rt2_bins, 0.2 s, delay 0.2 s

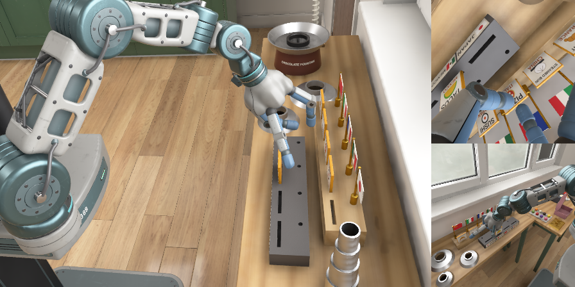R 589 236 117, 48 6 -87, 88 0 48, 14, tips 0 7 147, 124 0 137, 0 41 157, -129 0 133. Camera 588 -527 729, -18 74 -65, 98 14 -10

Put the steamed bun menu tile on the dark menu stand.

0 136 144 136 129 129 128 231 128 128 128 128 128 128 128 128 128 128 128 128
